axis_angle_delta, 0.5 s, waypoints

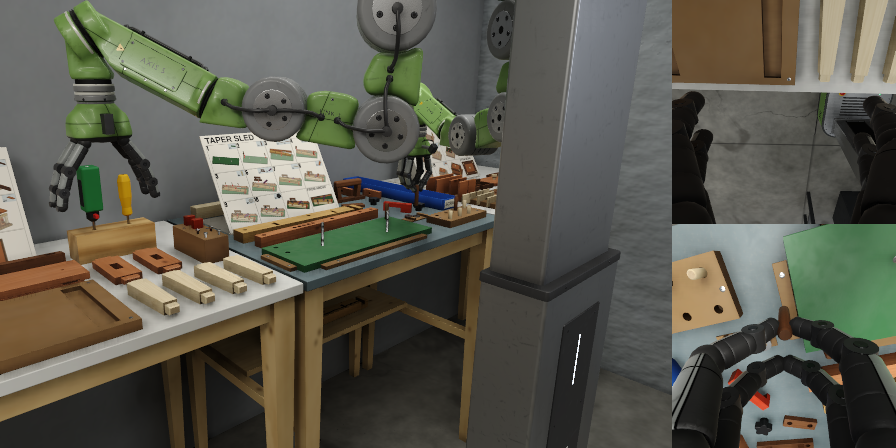R 491 -387 123, 0 -1 -100, 20 98 -1, 6, tips 18 -10 146, 18 12 147, -18 5 146, -18 -6 146. L 411 528 243, 0 0 -100, 0 -100 0, 126, tips 18 74 147, 18 -74 147, -18 -74 147, -18 74 147. Base. Camera -465 826 436, 70 -66 -27, -68 -73 1

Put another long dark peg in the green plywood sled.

right position: 1.1 19.6 2.0; rotation: 0.04 0.03 1.00 11.7; gripper: 0.0; thumb: 0.0 1.5 -0.7; index: 0.0 -2.3 -1.1; middle: 0.0 -1.9 -1.0; ring: 0.0 1.9 -1.0
left position: 0.0 0.0 0.0
base: 0.0 0.0 0.0
